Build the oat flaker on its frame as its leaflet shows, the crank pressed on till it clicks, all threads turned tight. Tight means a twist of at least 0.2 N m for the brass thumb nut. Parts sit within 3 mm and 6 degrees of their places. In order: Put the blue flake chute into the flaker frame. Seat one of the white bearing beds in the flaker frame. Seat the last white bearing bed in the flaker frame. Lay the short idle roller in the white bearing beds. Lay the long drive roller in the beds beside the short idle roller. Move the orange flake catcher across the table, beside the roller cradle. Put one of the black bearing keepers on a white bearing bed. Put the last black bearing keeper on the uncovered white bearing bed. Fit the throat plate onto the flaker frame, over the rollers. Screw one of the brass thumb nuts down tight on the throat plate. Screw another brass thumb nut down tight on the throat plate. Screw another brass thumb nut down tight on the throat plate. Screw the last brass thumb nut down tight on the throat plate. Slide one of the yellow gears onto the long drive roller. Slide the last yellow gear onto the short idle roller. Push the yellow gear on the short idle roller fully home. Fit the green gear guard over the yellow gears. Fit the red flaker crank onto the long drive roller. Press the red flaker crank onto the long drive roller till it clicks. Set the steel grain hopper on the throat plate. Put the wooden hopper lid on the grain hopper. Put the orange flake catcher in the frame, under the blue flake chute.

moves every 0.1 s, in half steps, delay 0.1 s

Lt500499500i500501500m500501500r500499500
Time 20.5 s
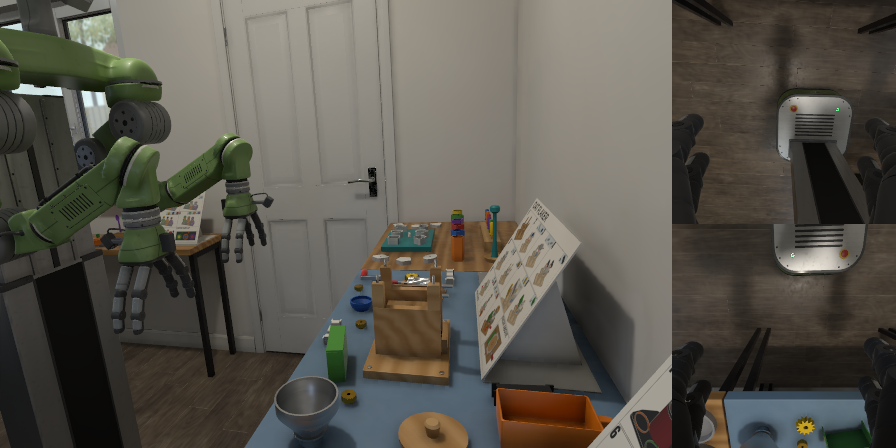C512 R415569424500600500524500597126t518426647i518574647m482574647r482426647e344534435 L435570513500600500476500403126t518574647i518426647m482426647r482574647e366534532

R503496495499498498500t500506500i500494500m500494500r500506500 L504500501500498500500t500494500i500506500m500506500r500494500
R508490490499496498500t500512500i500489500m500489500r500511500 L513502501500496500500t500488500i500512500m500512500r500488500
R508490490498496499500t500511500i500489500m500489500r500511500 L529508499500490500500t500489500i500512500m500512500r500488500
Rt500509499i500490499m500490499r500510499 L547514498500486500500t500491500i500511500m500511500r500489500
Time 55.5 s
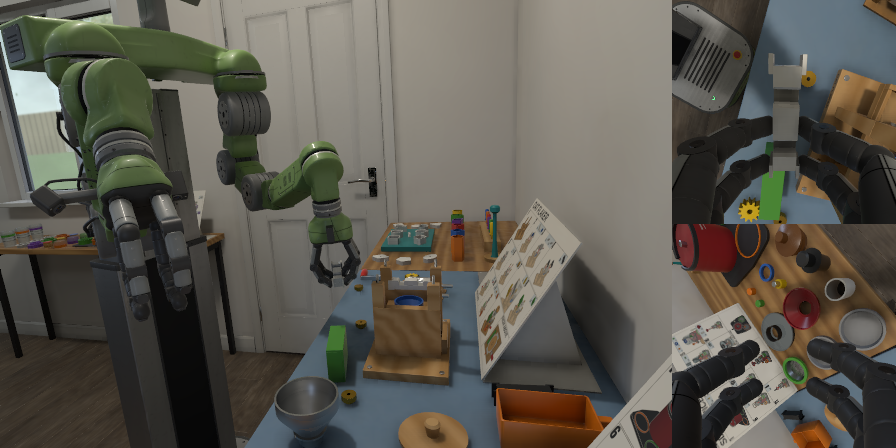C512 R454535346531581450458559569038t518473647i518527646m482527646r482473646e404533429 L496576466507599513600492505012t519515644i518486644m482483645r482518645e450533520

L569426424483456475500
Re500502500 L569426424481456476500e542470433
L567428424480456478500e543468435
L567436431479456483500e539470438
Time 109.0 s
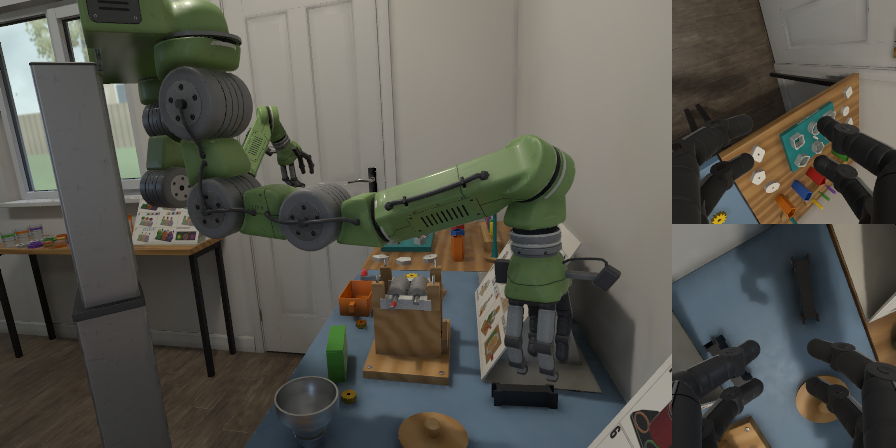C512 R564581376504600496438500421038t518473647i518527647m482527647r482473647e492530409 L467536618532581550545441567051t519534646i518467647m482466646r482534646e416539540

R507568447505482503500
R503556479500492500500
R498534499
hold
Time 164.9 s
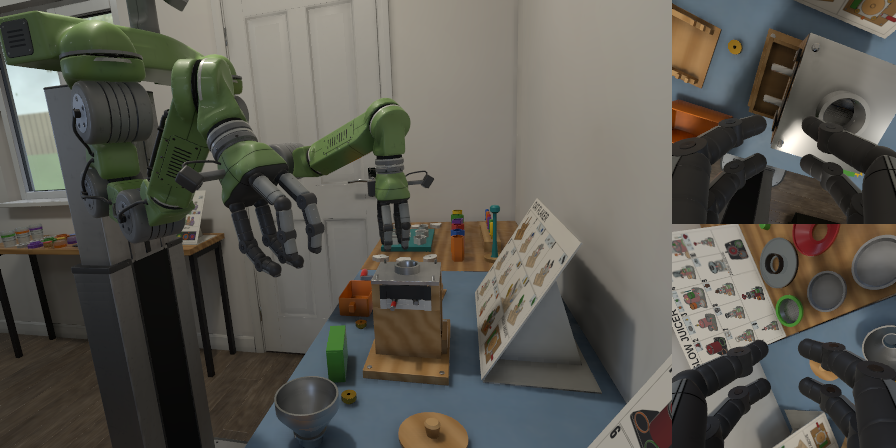C512 R485534369543581460440559555024t518480646i518520647m482520646r482480647e412529437 L526560472501600500509500400026t519521646i518479646m482478646r482521646e466515514

L468532620501430502500t500490497i500513496m500514495r500486495
L469538618501430502500t500507503i500490504m500491504r500510504e451540567
L469540616501432502500e448532561
L468544614501432504500
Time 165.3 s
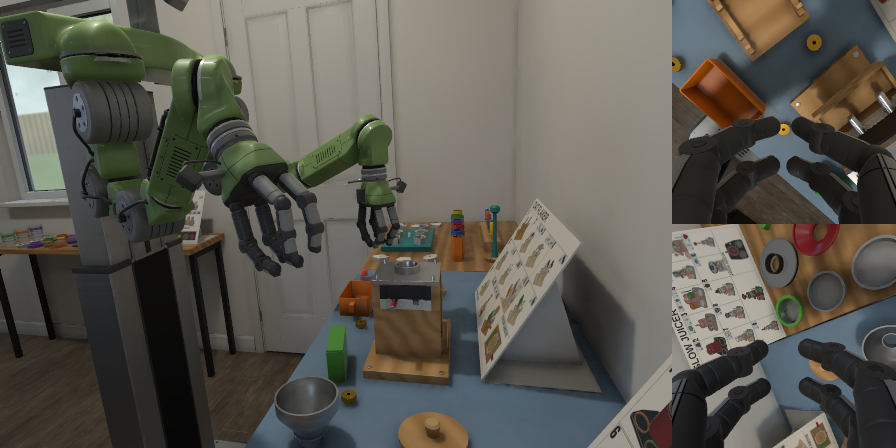C512 R484534369543581460441559555024t518480646i518520647m482520646r482480647e412529437 L520567496501600499556499417013t519515645i518487644m482487644r482513644e455526529

L470550613502434501500
L471556611502434501500
L471558611501434502500
L471560609501436502500
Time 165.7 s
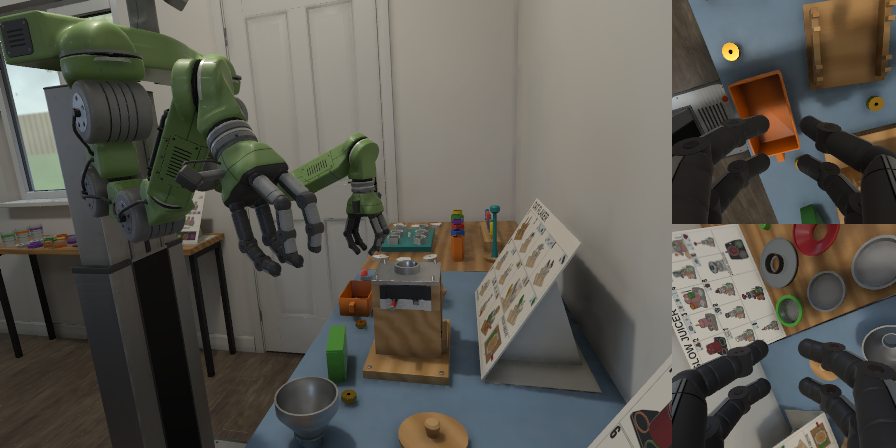C512 R484534369543581460441559555024t518480646i518520647m482520646r482480647e412529437 L514577519501600499587499451024t519520646i518480646m482480647r482520646e444535541

L470562607502438501500
L472566598502442501500
L476566583502450501500
L485562552501470502500
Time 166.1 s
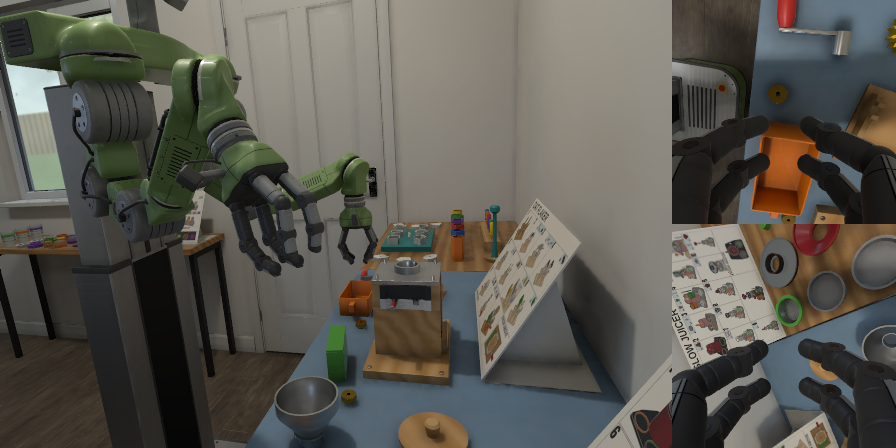C512 R484534369543581460441559555024t518480646i518520647m482520646r482480647e412529437 L509590540500600499600500492024t519520646i518480646m482480647r482520646e434544547

L493552520500488500500
L499530504
L498510501
hold
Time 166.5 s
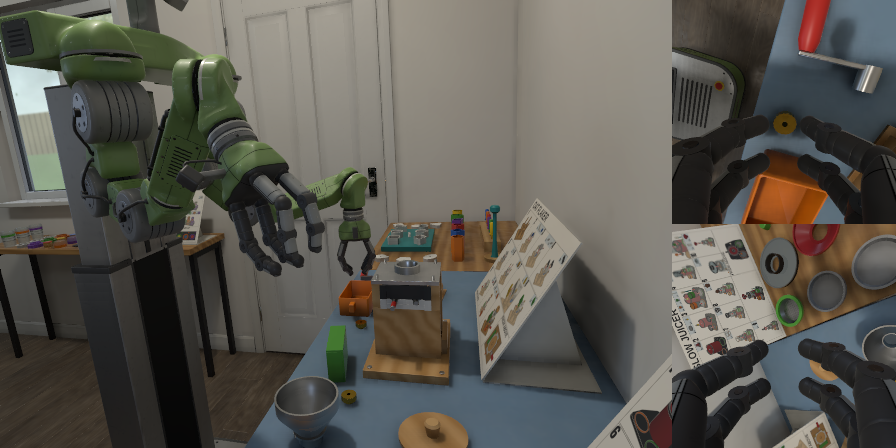C512 R485534369543581460441559555024t518480646i518520647m482520646r482480647e413529437 L508599544500600499600500502024t519520646i518480646m482480647r482520646e432549548

hold
hold
hold
L500500500
hold
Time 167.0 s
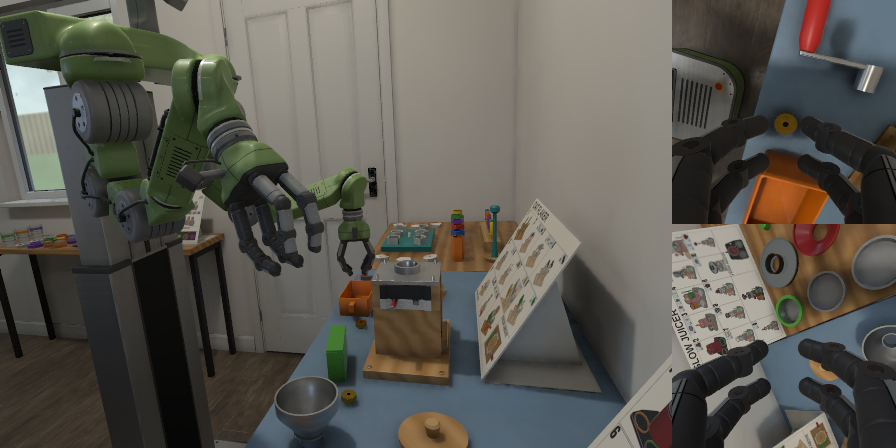C512 R484534369543581460441559555024t518480646i518520647m482520646r482480647e412529437 L507599544500600500600500502024t519520646i518480646m482480647r482520646e431549548

L499500498
hold
hold
hold
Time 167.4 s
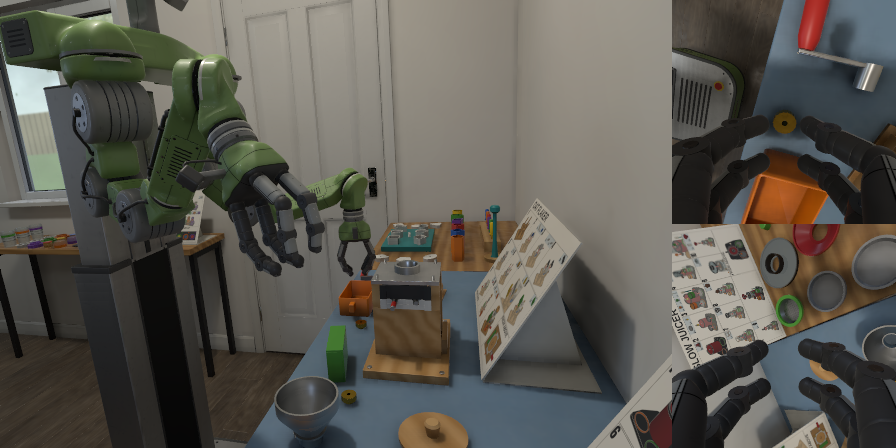C512 R485534369543581460441559555024t518480646i518520647m482520646r482480647e412529437 L508599544500600500600500502024t519520646i518480646m482480647r482520646e431549548

L499520502
L501542502
L500552500
L500548500t500498500i500502500m500503500r500498500
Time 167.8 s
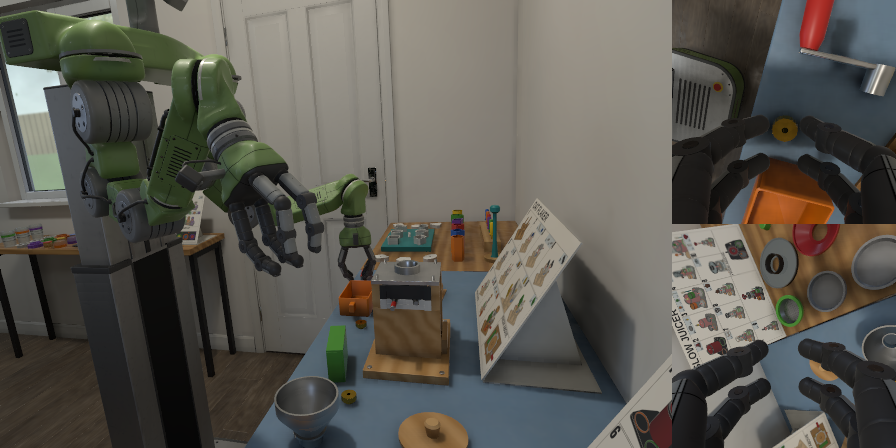C512 R484534369543581460441559555024t518480646i518520647m482520646r482480647e412529437 L508605544500600500600500502024t519520646i518480646m482480647r482520646e431550548

L496538501t500495500i500504500m500505500r500495500
L499524502m500505500
L499510502t500495500i500504500m500505500r500495500
L498502501t500495500i500504500m500505500r500495500
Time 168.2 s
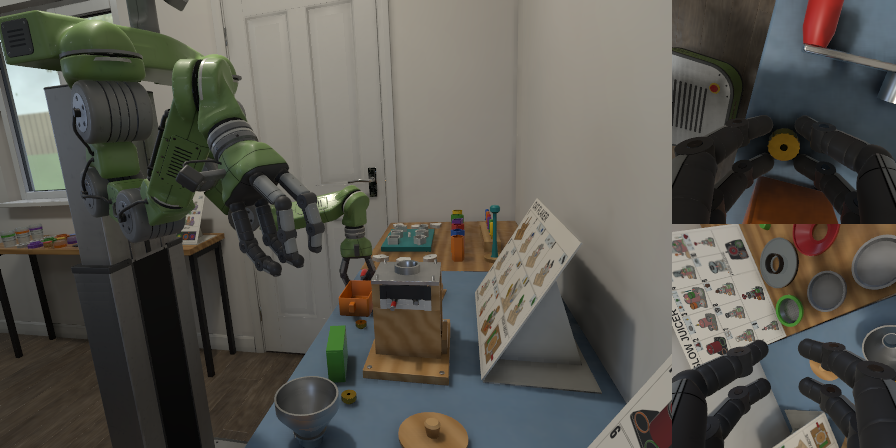C512 R485534369543581460441559555024t518480646i518520647m482520646r482480647e412529437 L508612544500600500600500502016t519516646i518483646m482485647r482516646e431553548

Lt500495500i500504500m500505500r500495500
L498500501t500495500i500504500m500506500r500495500
Lt500495500i500504500m500506500r500495500
Lt500495500i500504500m500506500r500495500
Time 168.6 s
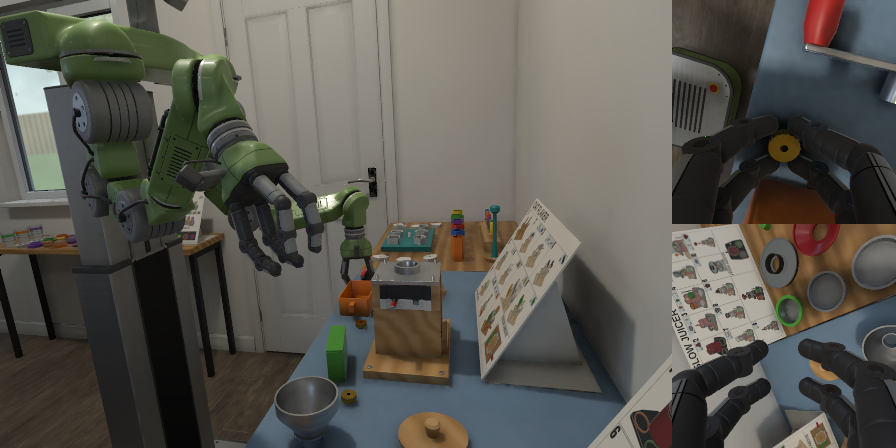C512 R485534369543581460441559555024t518480646i518520647m482520646r482480647e412529437 L508612544500600500600500502006t519509646i518488646m482490647r482511647e431553548

Lt500495500i500504500r500495500
Lt500497500i500504500r500495500
Li500505500m500503499
Li500505500
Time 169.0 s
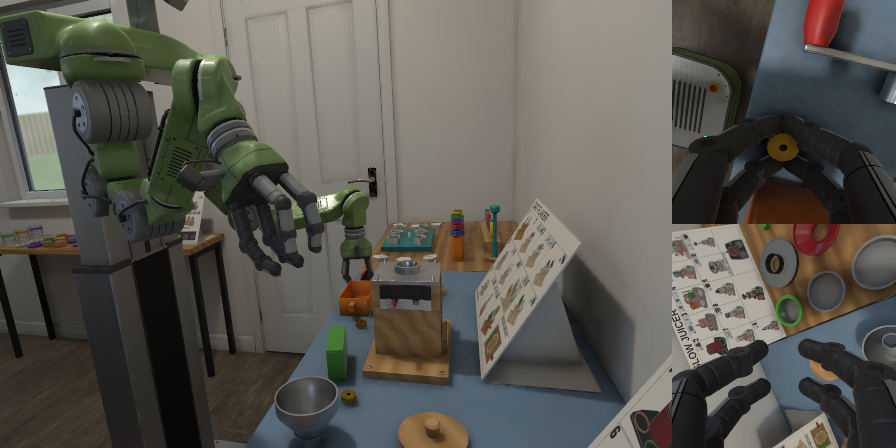C512 R485534369543581460441559555024t518480646i518520647m482520646r482480647e412529437 L508612544500600500600500502000t519506647i518491647m482493648r482507648e431553548

Lt500495498i500505498m500508497r500493497
Lt500493497i500508496m500511495r500490495
L498496501i500507496m500510496r500491496
L498480501r500491496
L499458498502498499500m500510496
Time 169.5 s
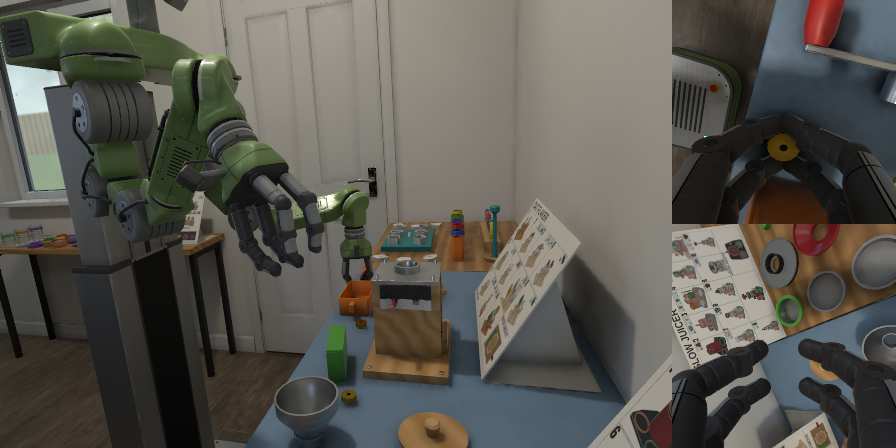C512 R485534369543581460441559555024t518480646i518520647m482520646r482480647e412529437 L508612544500600500600500502000t519504647i518492647m482494647r482506647e431553548

L501428487502484499500i500508496m500510495
L504402474500468500500
L507388455498448501500
L511384441498432501500t500494497m500511495r500490495
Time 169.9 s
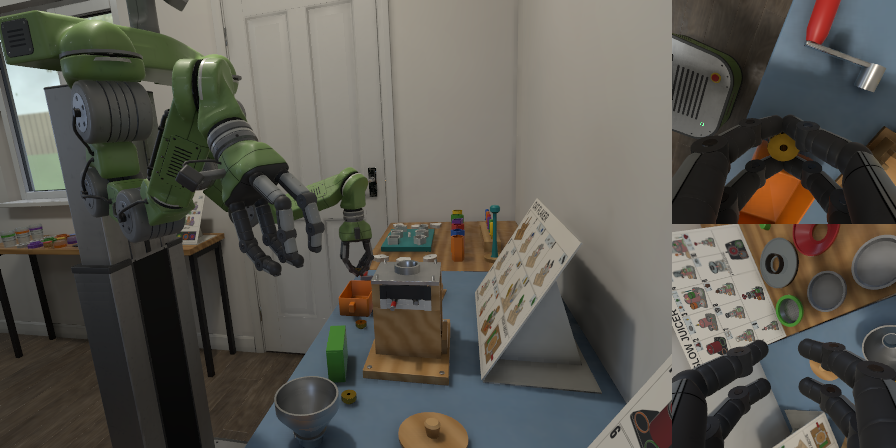C512 R485534369543581459441559555024t518480646i518520647m482520646r482480647e412529437 L508596540501600500599499517000t519504647i518492646m482494647r482506647e432550548

L513392432501422502500
L513402430499420502500
L511420431499420502500
L511436431498418501500r500490496
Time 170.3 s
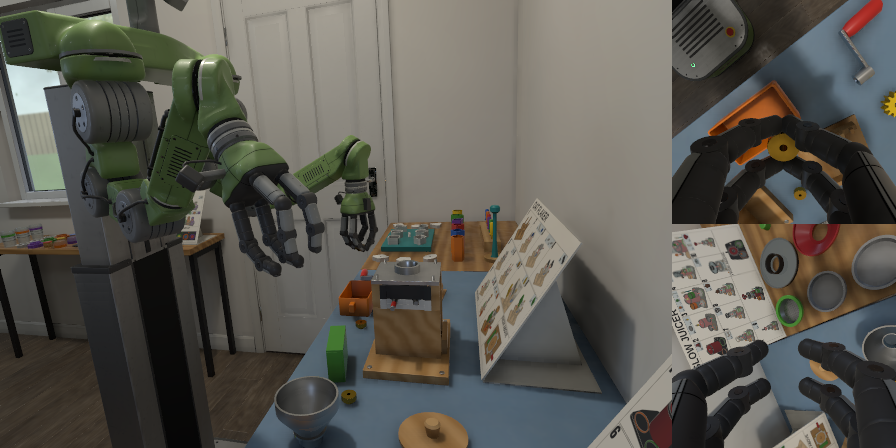C512 R485534369543581459441559555024t518480646i518520647m482520646r482480647e412529437 L511575526501600500575499566000t519504646i518492646m482494647r482506647e440541544

L511458431500418500500
L511472431498418501500
L511482431498416501500
L513484430498416499500
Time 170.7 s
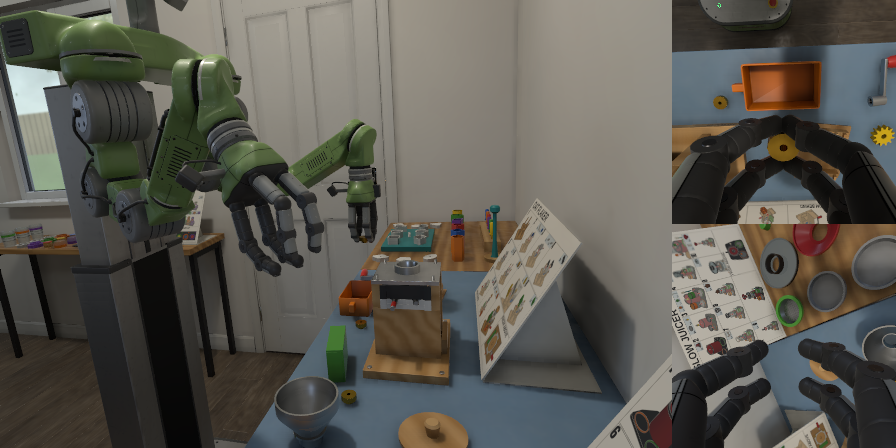C512 R484534369543581459441559555024t518480646i518520647m482520646r482480647e412529437 L513567512500600501526499597000t519504646i518492646m482494647r482506647e446533539

L513486430499416498500
L511486433498418501500
L511486433498418499500
L511486433498416499500
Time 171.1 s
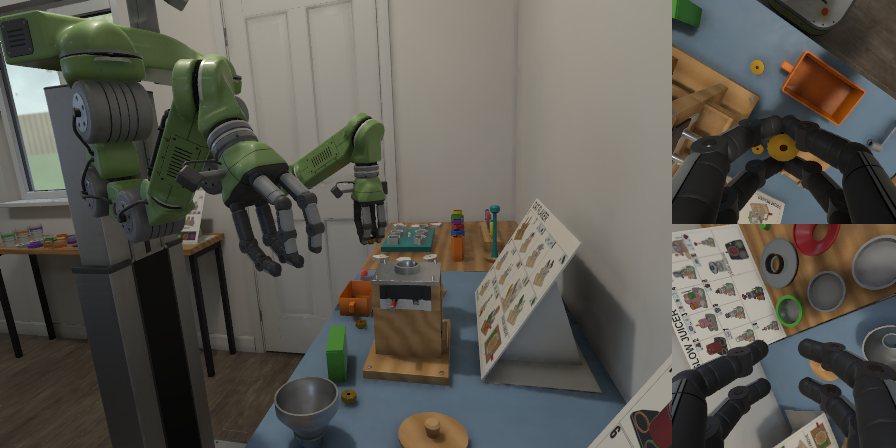C512 R485534369543581459441559555024t518480646i518520647m482520646r482480647e412529437 L516564497499600501467499594000t519504646i518492646m482494647r482506647e452529532

L509486431499416498500
L511484431499416498500
L511486433498416499500
L511486433498418499500
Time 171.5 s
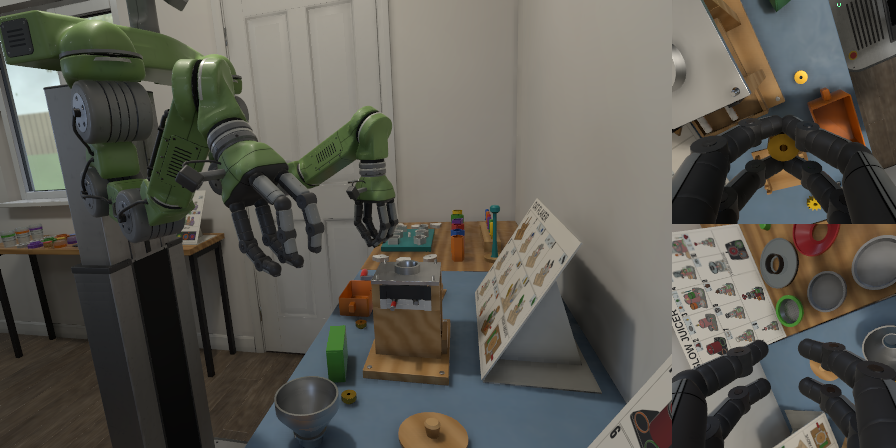C512 R485534369543581459441559555024t518480646i518520647m482520646r482480647e412529437 L519561482500600502419499559000t519504646i518492646m482494647r482506647e459527524

L510492437498424499500
L509498448498434499500
L504512470498458499500
L499522490
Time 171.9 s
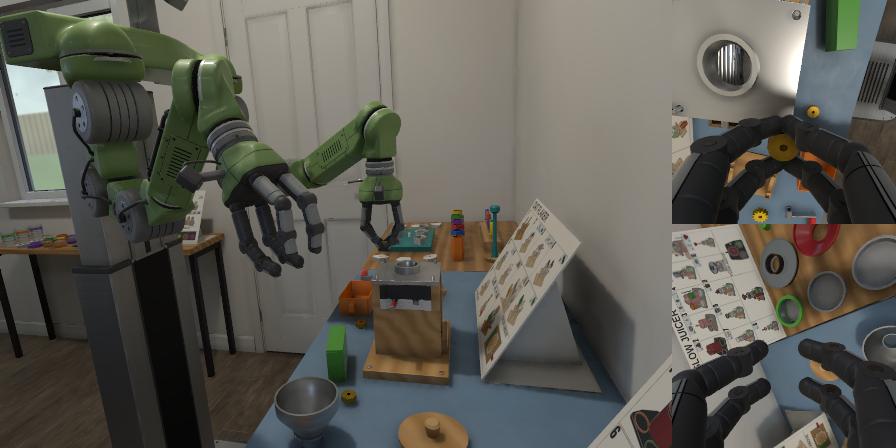C512 R485534369543581460441559555024t518480646i518520647m482520646r482480647e412529437 L521561470499600501401499512000t519504646i518492646m482494647r482506647e464525515

L499520502499496498500
hold
hold
hold
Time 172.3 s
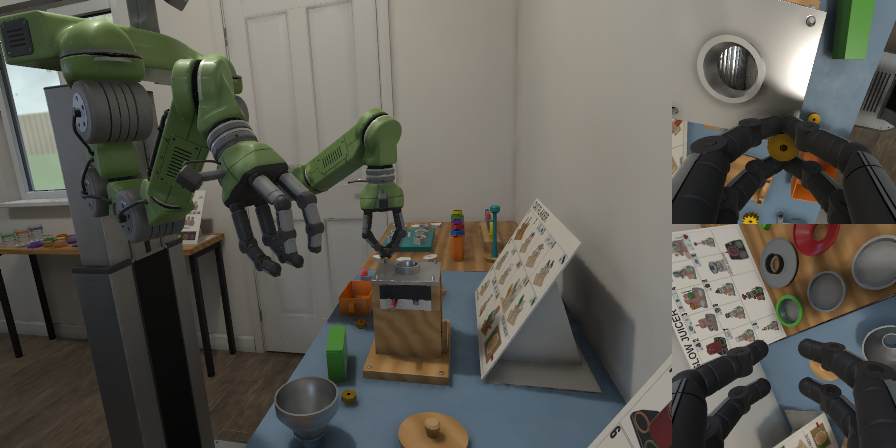C512 R484534369543581460441559555024t518480646i518520647m482520646r482480647e412529437 L521564469500600501400500508000t519504646i518492646m482494647r482506647e465529514

L499498502498496499500
L499500502498490501500
L497502503498480501500
L497504505500474500500
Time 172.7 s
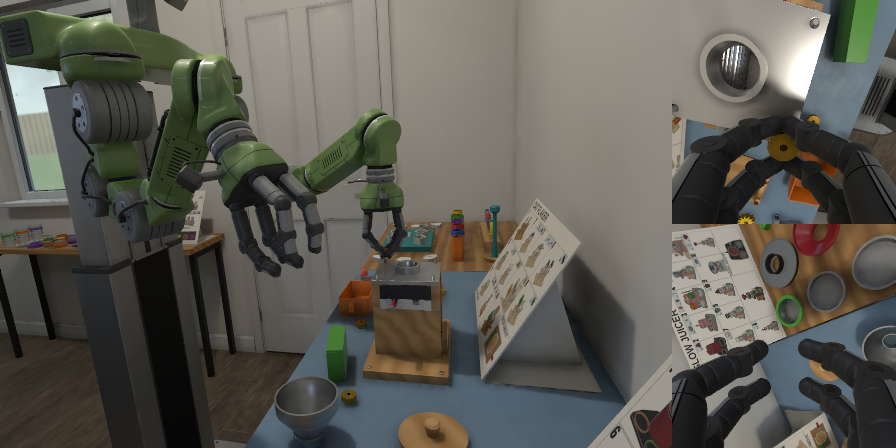C512 R484534369543581460441559555024t518480646i518520647m482520646r482480647e412529437 L521564469500600500400500504000t519504646i518492646m482494647r482506647e465529514

L499508504500478500500
L499512502500484500500e502508499
L499512502e499506502
L497510503
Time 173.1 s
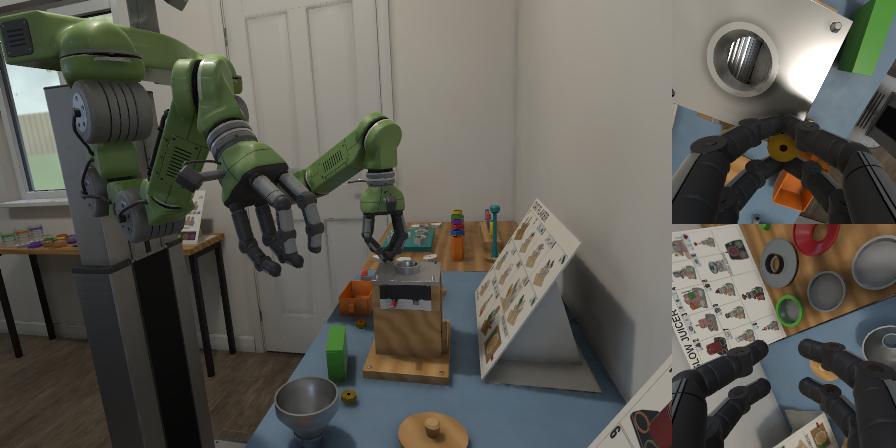C512 R485534369543581460441559555024t518480646i518520647m482520646r482480647e412529437 L521567469500600500401500489000t519504646i518492646m482494647r482506647e465531514

L499504502t499495498i500507497m500509496r500491496
Lr500492496
Lt499496499i500506498m500508497r500493497
Lt500495498i500507497m500509496r500492496
L499500502500508500500t500491495i500512494m500514493r500486493
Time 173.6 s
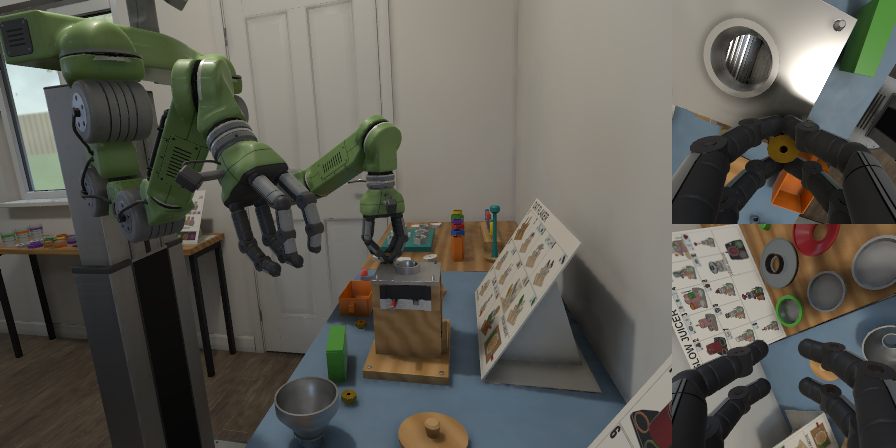C512 R484534369543581460441559555024t518480646i518520647m482520646r482480647e412529437 L521567469500600500401500489000t519504647i518492646m482494647r482506647e465532514

L499500502500548500500t500481489i500527485m500528483r500472483
L498500501500594500500t500469478i500542467m500544464r500456465
L498498501499618498500t499470477i500542465m500545461r500455461
L498498501498624501500t499467474i500545460m500547456r500452456
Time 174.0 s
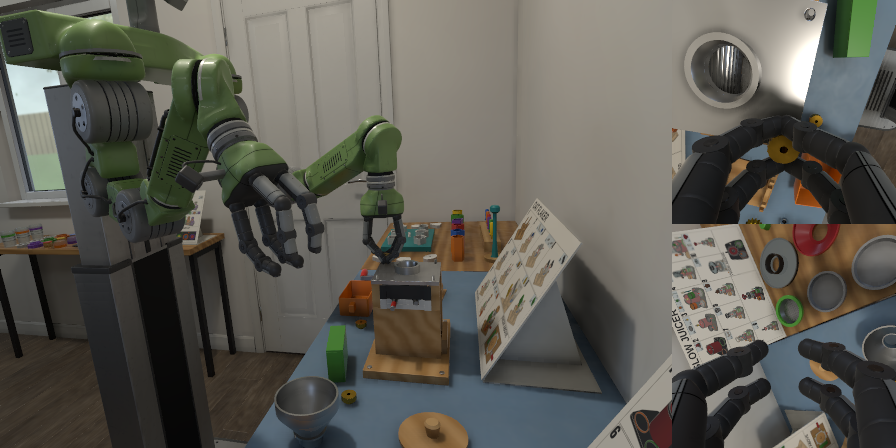C512 R485534369543581460441559555024t518480646i518520647m482520646r482480647e412529437 L521568469500600500402500522000t519501645i518494645m482496646r482506646e464530514

L498498501500624500500
L498498501500624500500
L499498502500624500500
L499498502500624500500
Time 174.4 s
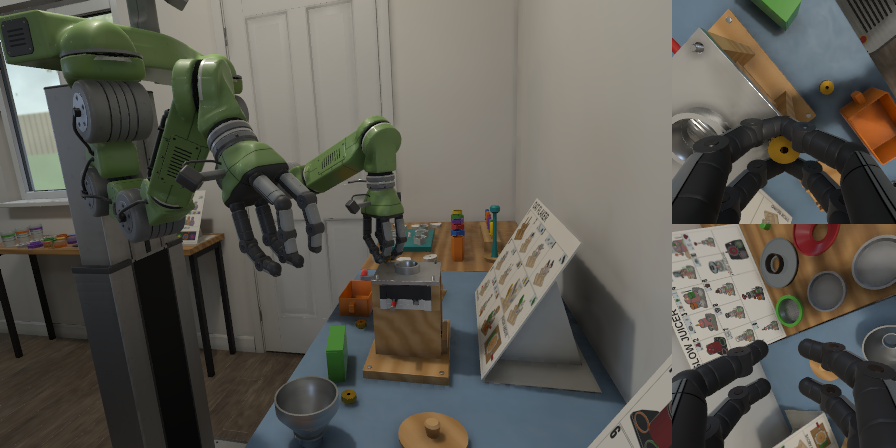C512 R485534369543581460441559555024t518480646i518520647m482520646r482480647e412529437 L522568469500600500455500589000t519500645i518495645m482497646r482505646e463527515

L498498501499624498500
L498498501500624500500
L499498502500624500500
L499498502500624500500
